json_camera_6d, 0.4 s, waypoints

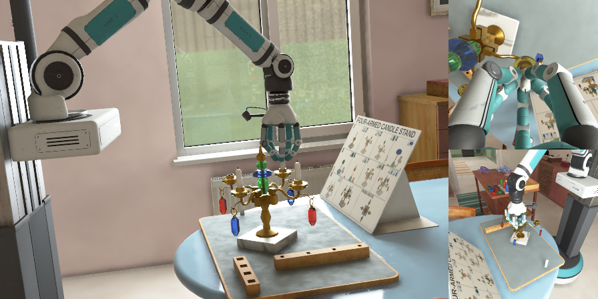R 162 19 1594, 4 99 12, 96 -8 28, 20, tips 0 -16 145, 16 -5 146, 10 15 146, -12 15 145, -16 -5 145. Base. Camera 543, -9 -98 -17
{"arm": {"position": [0.162, 0.019, 1.594], "rotation": [-0.290, -0.098, 0.952, 0.956, -0.076, 0.284], "gripper": 0.020, "thumb": [0.000, -0.016, 0.145], "index": [0.016, -0.005, 0.146], "middle": [0.010, 0.015, 0.146], "ring": [-0.012, 0.015, 0.145], "little": [-0.016, -0.005, 0.145]}, "base": [0.000, 0.000, 0.000]}

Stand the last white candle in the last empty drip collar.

{"arm": {"position": [0.155, -0.024, 1.596], "rotation": [-0.290, -0.097, 0.952, 0.956, -0.078, 0.283], "gripper": 0.022, "thumb": [0.000, -0.018, 0.146], "index": [0.019, -0.006, 0.146], "middle": [0.011, 0.016, 0.145], "ring": [-0.011, 0.015, 0.146], "little": [-0.018, -0.006, 0.146]}, "base": [0.000, 0.000, 0.000]}
